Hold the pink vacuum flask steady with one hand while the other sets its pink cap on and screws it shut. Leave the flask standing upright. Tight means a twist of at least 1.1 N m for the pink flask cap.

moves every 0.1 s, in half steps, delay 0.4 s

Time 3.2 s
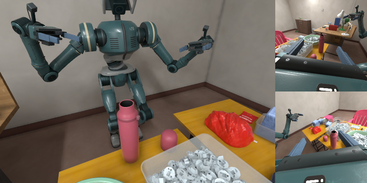C527 R431512388594525476477496403110e361561438 L567529421430507429430517570110e570575504

hold
R506512496500502500500 L496510494503498499500
R517530489502506501500 L489528483507494498500
R530554481503510503500 L482552468511490498500
R539574474503514503500 L476570455514486496500
R545586469503516503500 L471582449517484495500
R547592468503516503500 L469586449518484496500e466524505
R547592468502516505500 L469584449518482496500e466522501
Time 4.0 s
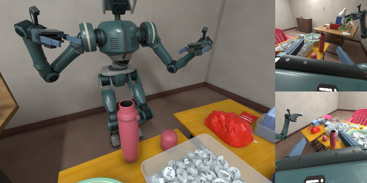C527 R433516387593525474474497404110e361562439 L565533418432510427429515568110e570576505

R547592468504518506500 L469586449518482496500e467520499
R547590468505518504500 L471586451518482496500e469518497
R547590468505518504500 L471586451518484496500e469516491
R546592467505518504500 L469586449518484496500
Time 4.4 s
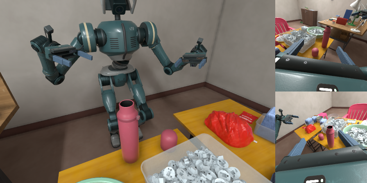C527 R444537380588529463462498407110e366571447 L558552407443523421421509560110e562581506

R546590467503518503500 L469584449517482495500
R546592466503518503500 L471584451518482496500
R546592467505518504500 L470586453518484496500e462512476
R546592467505518504500 L471586451518484496500e458512470
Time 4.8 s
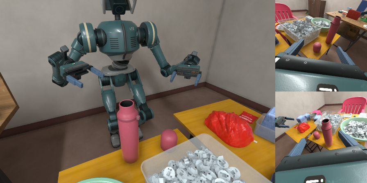C527 R453553374583533455452499412110e370575450 L553568397452533419415505552110e557584505

R546590467504518506500 L468584453518482496500e456510467
R546592467504516506500 L470584453519482494500e457506466
R546592467505516504500 L470584453519482494500e455504460
R539582474503516503500 L474574459517486495500e460500464
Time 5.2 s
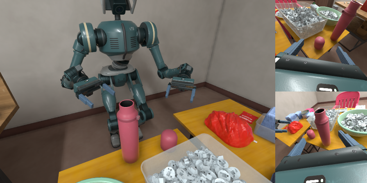C527 R463573368576537446442500419110e380582453 L546586387463545419409501542110e550587501

R531564479503512503500 L479558469511488498500
R517536487501508503500 L488534481507492498500
R506516494
hold
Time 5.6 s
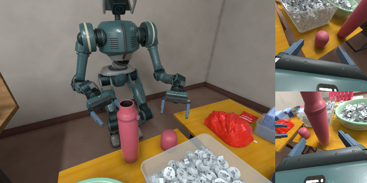C527 R473592361568541439433500426110e395589455 L540603377475556421405500531110e541588493

hold
R501500498 L501502498
R510506489 L496512486
R523514476500500500496 L490524469500500500496
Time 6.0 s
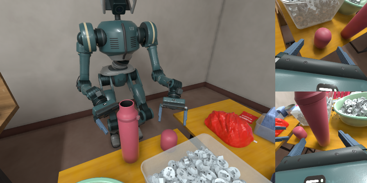C527 R477599359564542436429500429110e402591457 L538609374479560423404500526110e536588489

R538520465 L483538452
R545524459500500500495 L482546443500500500495
R542524460 L482544443
R535522466 L484538450
R529516472 L487530459
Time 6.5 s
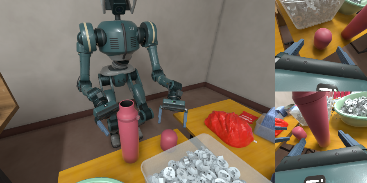C527 R479600357564542436429500429109e405591454 L537612371479560423404500527109e536587487

R525514477500500500460 L492524469500500500460
R518510485500500500460 L492516480500500500460
R512506489501500498460 L495510485500500500460
R504504495500500500460 L498504493500500500460
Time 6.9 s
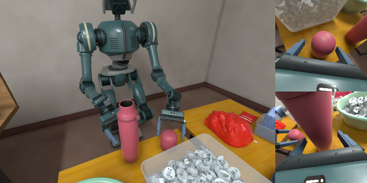C527 R488605349564542436429500429104e412590447 L533621359479560423404500527104e534582476

R503502499502500501460 L501502498500500500460
R500502500502500501490 L500502500500500500490
R500502500500500500490 L500502500500500500490
R500502500500500500490 L500502500500500500490
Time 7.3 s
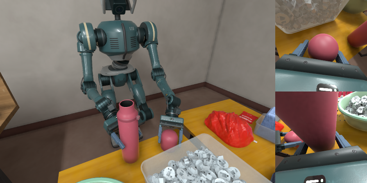C527 R492608345564542436429500429078e416589443 L532625354479560423404500527077e533579470

hold
hold
hold
R499492504 L498480506
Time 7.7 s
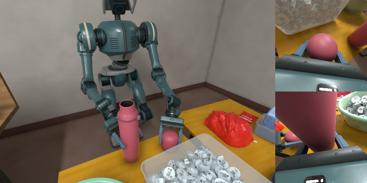C527 R492607345564542436429500429076e416589443 L532625354479560423404500527075e533578469

R497480508 L496454511
R497464516 L491422520500502500500e493518525
R494448521498498499500 L485402529500504500500
R495456537498494499500 L479394535500508500500
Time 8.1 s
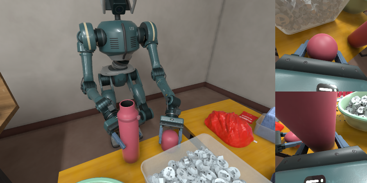C527 R492607345564542436429500429076e416589443 L532625354479560423404501527075e533578469

R497470545498490499500 L478394539500512500500
R498486552498488499500 L475394540500514500500
R498492552499486497500 L473394541500514500500e508498501
R498496554501486498500 L473394541500514500500e506494494
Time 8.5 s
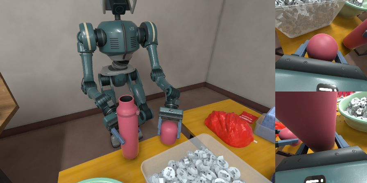C527 R491603348564543437430500429076e416590445 L530611358478560423404500528075e532582474

R496496554500486500500 L475394540499516502500e511490487
R498496554497486501500 L475396540500516500500e516486480
R499498555498486499500 L475394540500514500500e514482473
R500498553500486500500 L473394541500514500500e512478466
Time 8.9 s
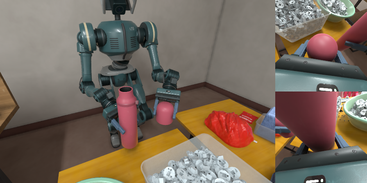C527 R490599360570543443437500423076e407590451 L524586367471560426407500537075e535583477

R504500548500484500500 L473394541500514500500e512472462
R507502541500482500500 L473394541500514500500e527462459
R508502537500482500500 L469398540500514500500e552452461
R509502533500482500500 L447420530500514500500e542454464
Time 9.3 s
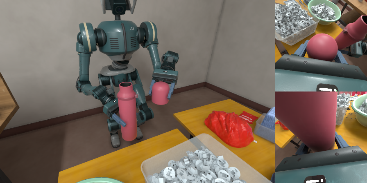C527 R490599371575542450445500417076e400590455 L519565376463560429411500546075e538579472

R509502533500482500500 L419446518500514500500
R508504531498482499500 L396472505500514500500
R508504531498482499500 L394492498500512500500
R508502524500486500500 L412500496499508502500
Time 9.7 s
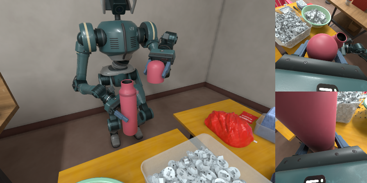C527 R491600380581543460456500410076e395589455 L513544384457560433416500554075e545570463

R504500518500490500500 L433500497499506502500
R503498510501494498500 L464500500
hold
hold
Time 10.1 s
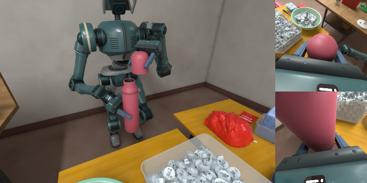C527 R493601385585542469466500406076e391587453 L494539385452561437421500561075e540567458

hold
L499516497
L498532493
R499496502 L500548494
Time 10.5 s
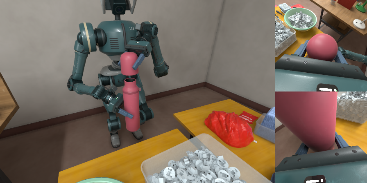C527 R494602387587542474471500404076e390586451 L485539385449560438422500563075e536567457

L501554498
L500550500
L500538500
L500528500
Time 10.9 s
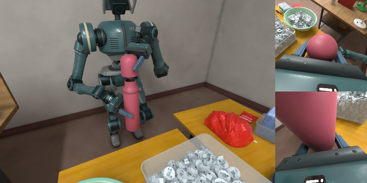C527 R494602387587542474471500404076e390586451 L485542384449560438422500563075e536568458

L499522502
L499518502
L500510500500500500529
hold
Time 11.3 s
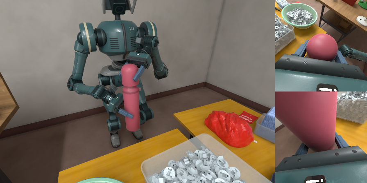C527 R494601388587542474471500404076e390586452 L485552383449560438422500563075e537573464

L500498500
L499496502
L499494502501498498500
L503492503512494491500
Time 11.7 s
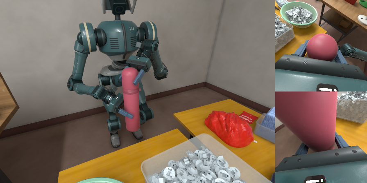C527 R494602388587542474471500404076e390586452 L485556384449560438422500563080e538575466

L506488506521490484500e507460456
L507486509526488480500e517446447
L507488509528486480500e519438447
L506494506528486480500e515436452
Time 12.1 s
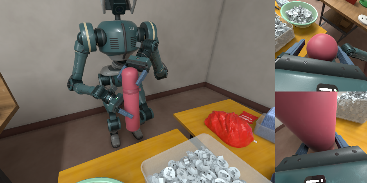C527 R494602388587542474471500404076e390586452 L485555384451561438422500562104e537573464

L504500506529486483500e511438457
L502502505529486483500e506440460
L502502505529486483500e501440462
L502502505529486483500e498438465
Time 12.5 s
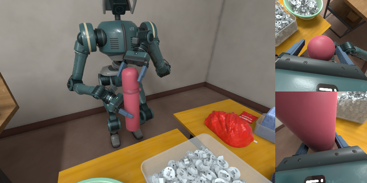C527 R494601388587542474471500404076e390587452 L487553385463576446417500556104e540565456

L504502506531486485500e494440470
L504500506530488487500e489444473
L502500507532488488500e486442474
L502500507532486488500e481446476
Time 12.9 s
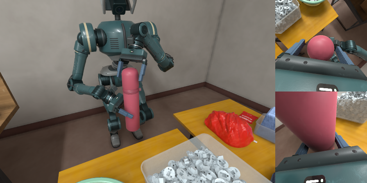C527 R494602388587542474471500404076e390587452 L487554386479590461412500547104e541552447

L500500506530486487500e480448480
L500500506525490490500
L501498504519494494500
L501498503510496497500
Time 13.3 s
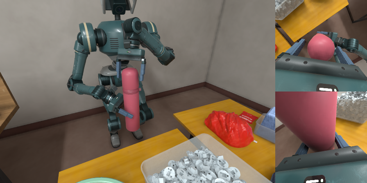C527 R494602388587542474471500404076e390587452 L488555387493598483407499536104e538537440

hold
hold
hold
L500500500500462500500e515478499
